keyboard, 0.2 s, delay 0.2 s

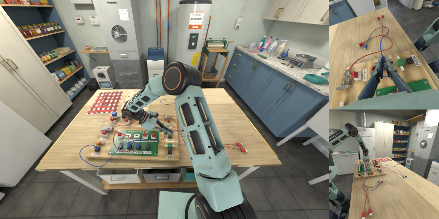R 25 575 416, 74 67 -3, -4 -1 -100, 9. Base. Camera 674, 0 68 74, 100 0 0

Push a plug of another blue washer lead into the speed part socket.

> a3 f6 w5 x9
